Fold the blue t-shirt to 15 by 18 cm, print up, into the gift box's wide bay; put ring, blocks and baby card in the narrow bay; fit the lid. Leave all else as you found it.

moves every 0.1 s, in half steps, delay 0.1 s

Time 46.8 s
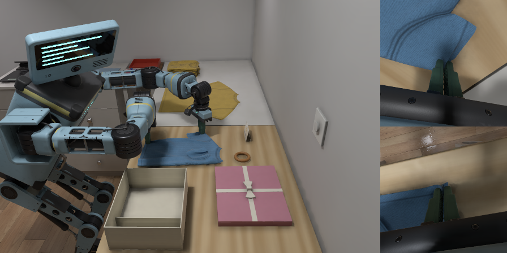C530 R445692555500600500504500600004e441640478 L507691572500600500451500587004e447638621

hold
L502508500
hold
hold
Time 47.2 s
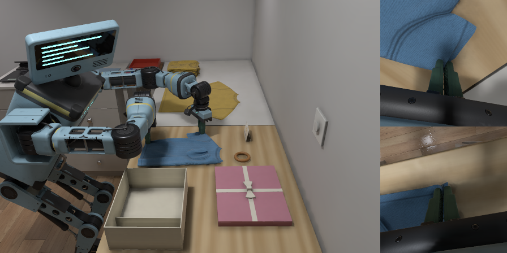C530 R445692555500600500504500600004e441640479 L507691572500600500451500587004e447638621

R502504500 L500498498501502494500
R500500500502500498500 L501486496500504490500
R500496498504500499500 L501472492499506484500
R500494498504500499500 L502462490500508480500
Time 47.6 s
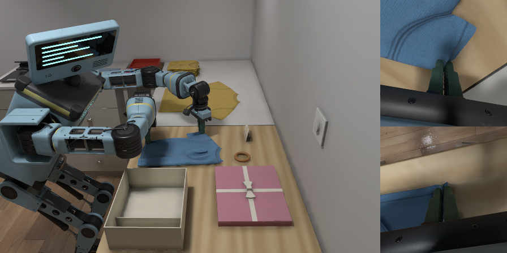C530 R445691555500600501504499600004e441640478 L507690571505600500453502588004e446636624

R501492496506500501500 L501460484502512480500
R501490496506500499500 L501462484502512480500
R501492496506500499500 L499468482501514482500
R501492496506500499500 L500470480501514484500
